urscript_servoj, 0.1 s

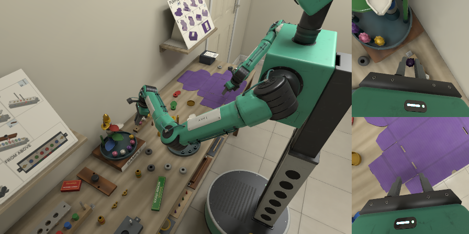R joints 54 70 -106 130 18 -69 -71, 384 -356 80, 38 -18 -91, -43 -90 0, 50. L joints 51 19 -60 68 25 -87 -92, 732 199 94, 30 31 -90, 72 -69 0, 23. Torso joints 784. Base. Camera 73 889 975, 37 -64 -67, -87 -50 0
servoj([0.9413, 1.2300, -1.8452, 2.2665, 0.3104, -1.2081, -1.2432]) # right
rq_move(139) # right
servoj([0.8862, 0.3290, -1.0535, 1.1915, 0.4426, -1.5132, -1.6130]) # left
rq_move(202) # left
set_torso([0.784])
set_base([0.000, 0.000, 0.0000])

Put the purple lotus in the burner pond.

servoj([0.8202, 0.4667, -1.0502, 1.4487, 0.4712, -1.5651, -1.6288]) # left
rq_move(206) # left
